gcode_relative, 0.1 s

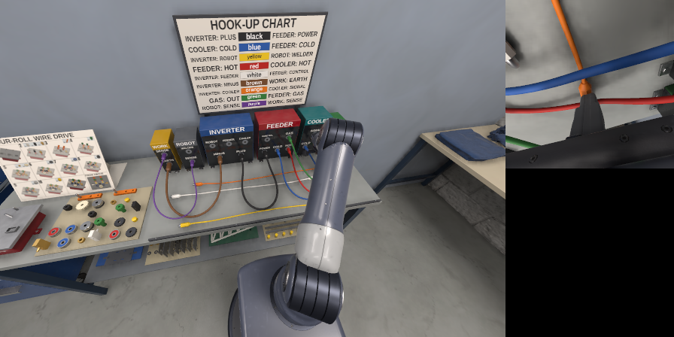R 601 -349 36, 6 -44 -90, 100 4 5, 0. Base. Head -8 48. Camera 20 142 718, 66 -9 -74, -14 -99 0

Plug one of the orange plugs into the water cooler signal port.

G91 G1 X-2.4 Y4.3 Z5.3 A0.2 B0.4 C-0.1 S0.0
